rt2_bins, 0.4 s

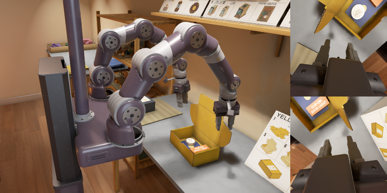R 519 -155 233, 14 8 -99, 93 -35 10, 42. L 495 156 211, 13 -8 -99, -86 -50 -8, 42. Base. Camera -136 -837 756, 35 85 -40, 93 -37 2

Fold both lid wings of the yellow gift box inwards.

0 157 128 122 126 120 198 141 171 136 136 131 117 35 140 128 128 128
